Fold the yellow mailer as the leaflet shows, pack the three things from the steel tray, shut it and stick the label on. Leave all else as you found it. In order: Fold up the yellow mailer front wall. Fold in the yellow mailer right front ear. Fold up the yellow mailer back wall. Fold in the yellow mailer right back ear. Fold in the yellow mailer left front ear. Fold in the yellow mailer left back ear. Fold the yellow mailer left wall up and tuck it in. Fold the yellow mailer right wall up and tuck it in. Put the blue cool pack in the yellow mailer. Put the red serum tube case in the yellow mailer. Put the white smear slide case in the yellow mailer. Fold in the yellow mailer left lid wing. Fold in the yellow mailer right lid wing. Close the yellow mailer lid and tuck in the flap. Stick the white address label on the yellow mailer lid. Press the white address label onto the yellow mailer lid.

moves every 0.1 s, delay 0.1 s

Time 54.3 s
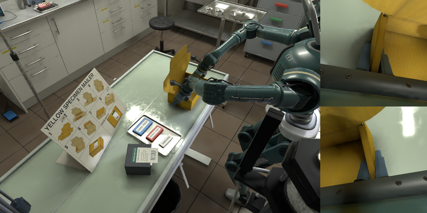C546 R548721524461589522550500586009e629643548 L520722478464590523552500585014e549634402

R500525502
R500530502
R501533502500501499506
R501531502
R501526502499502499500
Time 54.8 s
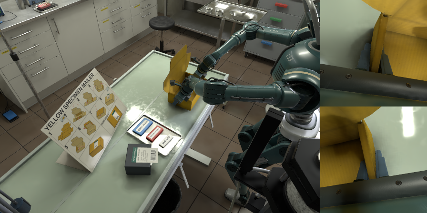C546 R548723524462590522550500587010e628645548 L520722478464590523552500585014e549634403

hold
hold
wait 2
R502505501500501500515 L501495498500500501510
R504484500500501499540 L503476497500499501540
R508459498499500498540 L505455494499498499540
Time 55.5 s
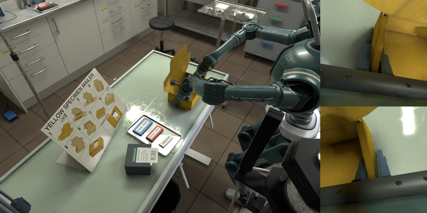C546 R549721524464591521550500586024e629643549 L520719477464591522552500585024e549632400

R515442495497499496540 L511446487498495495540
R525453497494499494534 L507458478497488493540
R533468502492499493500 L499474472498481491532
R546482507490499494500 L492486468499475491500e504491483
R557489510489499495500 L488493465499472493500e504493484
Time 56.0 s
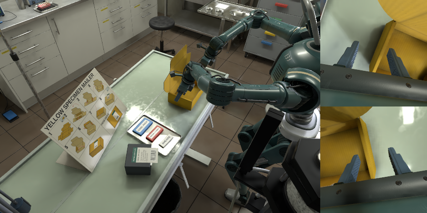C546 R561700524472595512549504587064e636631557 L522699467472595512532497595064e551623391

R557494511489499495500 L485498466500470494500
R548495509490499496500 L482501467500470494500
R528498504 L477504469499470495500
R509500501498500499500 L472506473499470496500
R501501500499500499500 L464510477499470498500
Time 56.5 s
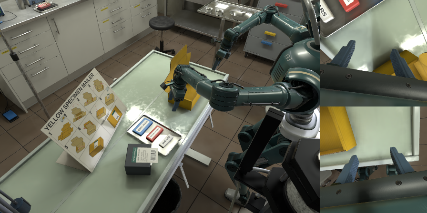C546 R584696528477597497548514586067e659630570 L512699449480598497475498597074e552623384

L459513480499470499500e495509518
L456515484499471500500e494511527
L455515486498473501500
L460514489498477502500
L468512492499481502500
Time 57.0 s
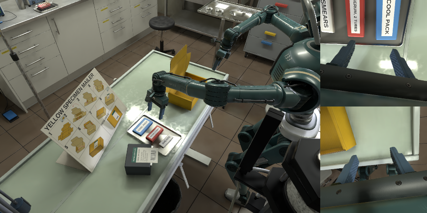C546 R584697529478597497549514586067e659630571 L489706439487598486428500569074e550630395

L473509493499484501500
L483505496499491501500
hold
L499500500500500501500
hold
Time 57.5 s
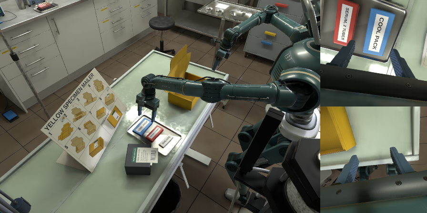C546 R584697529478597497549514586067e659630571 L480709437489598483416500554074e549638409

hold
hold
hold
R501500500 L500500499
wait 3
L494509496
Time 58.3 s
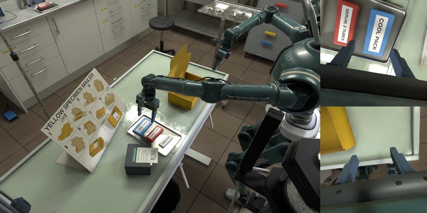C546 R585697529478597497549514586067e659630571 L480709436488598483416500554074e549638409

L488517491500499500500
L489520491
L494514495
L499507498
hold
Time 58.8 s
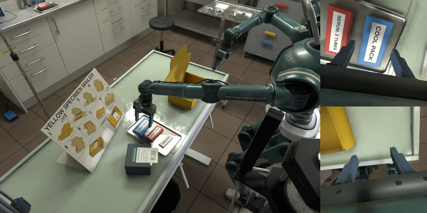C546 R585697529478597497549514586067e659630571 L476716433489598483415500553074e552648419

hold
hold
L500499500
hold
R500499500e501501499 Le499500498
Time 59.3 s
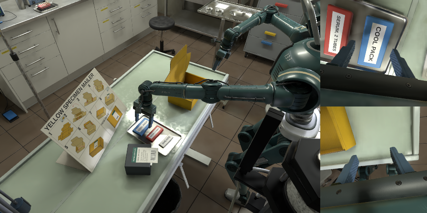C546 R585697529478597497549514586067e659630571 L476717433489598483415500553074e552648418

Re501503500 L500500500e497501495
Re502506500 Le496501492
Re502508499 L500499500e496502491
Re502509499 Le497503491
Re502510499 Le498506493
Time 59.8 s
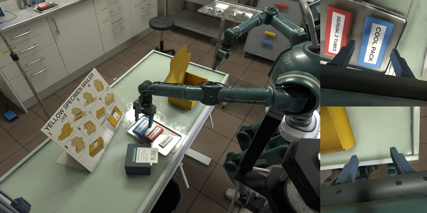C546 R585697529478597497549514586067e660634571 L476716433489598483415500553074e550649414

Re501506500 Le499503497
R500500500e501503499 L500501500e499502499
Re502507499 Le499505497
Re501511499 Le499507495
Re501510499 Le500507496
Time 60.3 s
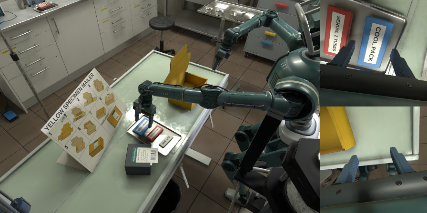C546 R585697529478597497549514586067e661637570 L476717433489598482416500554074e550651412

R500500500e501509499 Le500508497
Re501510499 L500500500e500509498
R500500499e501511498 Le500508499
Re501509499 L500501500e500508500
R500500500 Le499506500
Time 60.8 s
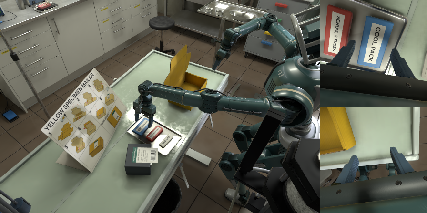C546 R585697528478597497549514586067e661644570 L476717433489598483416500553074e550656410

hold
hold
L500501500
hold
hold
L498505499500500500496
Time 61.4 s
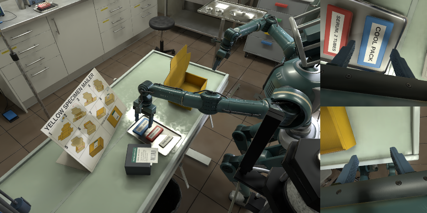C546 R585696529478597497549514586067e661644570 L476717433489598483416500554074e550656410

L496510498
L497513499
L499513499
L500509500
hold
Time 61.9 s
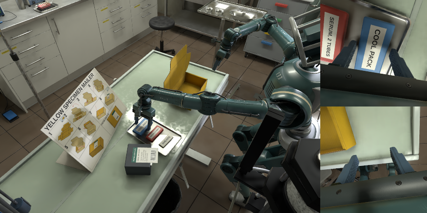C546 R585697529478597497549514586067e661644570 L475722432489598483415500553070e550660413

hold
L500500500500500500484
hold
hold
hold
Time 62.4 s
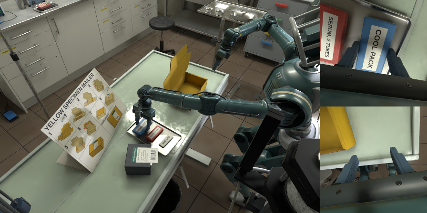C546 R585697529478597497549514586067e661644570 L475722432489598483415500553057e550661413

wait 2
L501485501
L503472502500501499500
L510473503500505499500
L518483505500510500500
L522487506501512500500e502475465
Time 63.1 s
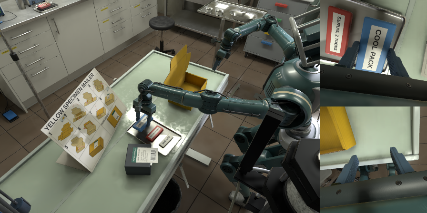C546 R585697529478597497549514586067e661644570 L477714434489598483417500556057e550655408

L529485509502515499500
L539483513501520498500
L545481516501524499500
L550480519502527499500
L553480525502530498500
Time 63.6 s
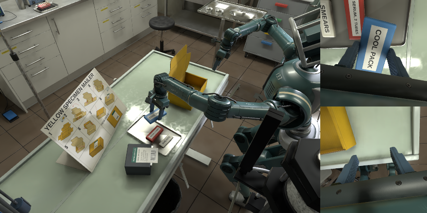C546 R585696529478597497549514586067e661644569 L495705439484598489441499580057e552643388

L551483533501530499500e505488494
L546487542500529499500e501489509
L539493550500526500500e497491524
L533498555500524500500e496493534
L530500558500524500500e497495540
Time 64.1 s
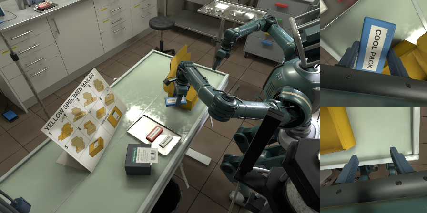C546 R585696529478597497549514586067e661644569 L521697459481598500491498600057e554637387

L528500558500523501500e498498543
L528500558500523501500e501498545
L528500558500522501500
L527503557500520501500
L524507553500516501500
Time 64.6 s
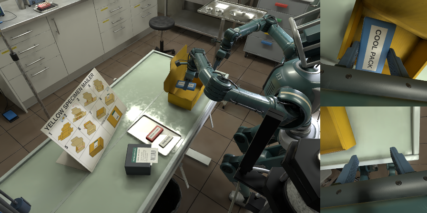C546 R585697529478598497549514586067e661644569 L537697490482598507535500594057e554635412

L517513543500509501500
L510515530501503501500e508506529
L504508515e505501514
Le501500503
L500500500
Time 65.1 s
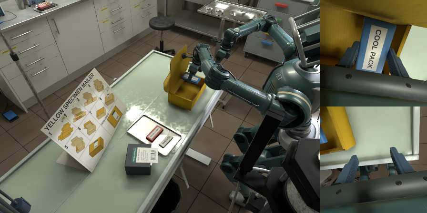C546 R585697529478597497549514586067e661644569 L545703511482598510549500587057e558639431

hold
hold
L501517500
L501534500
L501538500
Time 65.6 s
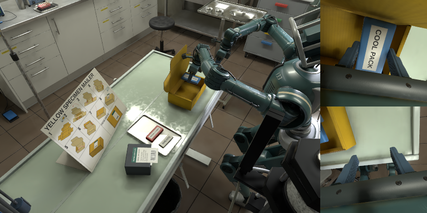C546 R585697528478597497549514586067e661644569 L546708511482598510549500587057e557643431

L501532500
L501524500
L501518500e500506503
L500509500
hold
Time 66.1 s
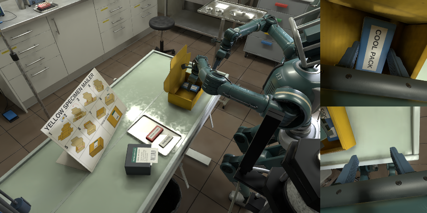C546 R585697529478597497549514586067e661644569 L546722511482598510549500587057e557649433

L500500499
hold
L500500500500500500510
L500500500500500500509
hold
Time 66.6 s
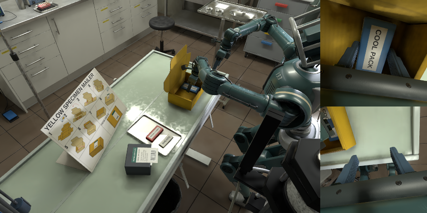C546 R585697529478597497549514586067e661644569 L546723511482598510549500587067e557649433

hold
L500497500
L500483500
L500467499500500500494
L501456496
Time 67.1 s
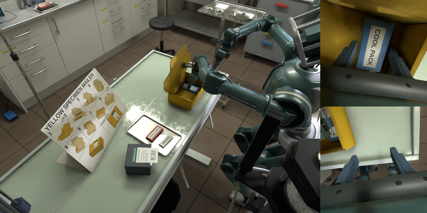C546 R585697529478597497549514586067e661644569 L546718511482598510549500587062e557647432

L502453493e503475491
L499463489500499499500
L494475483500496499500
L486487470500490499500
L478494456500484499500
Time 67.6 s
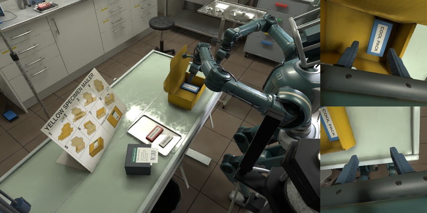C546 R585697529478597497549514586067e661644569 L545698504482598510545499589060e557637425

L475498449500482499500e493495457
L474499447500481499500e496495457
L474500446500480499500e498498456
L473500446500480499500
L473500446500480499500
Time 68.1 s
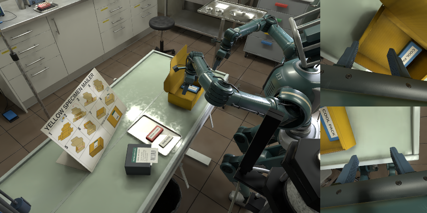C546 R585697529478597497549514586067e661644569 L531697475481598504510498599060e554635402

L473501446500480499500
L472503447499478499500e504506467
L469506450499475500500e505504474
L467509453499473500500e503505482
L466513457498471500500
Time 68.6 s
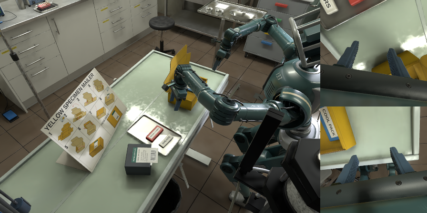C546 R585697529478597497549514586067e661644569 L514699447483598496467498594060e555638382

L467516462498471501500
L468517467498472501500
L470515470498473501500
L475513475498477501500
L486507486498487501500
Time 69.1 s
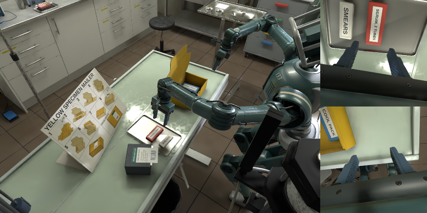C546 R585697529478597497549514586067e661644569 L497707427488598485423500564060e554643380

L495502496499496501500
Le501496501
hold
hold
L496510495
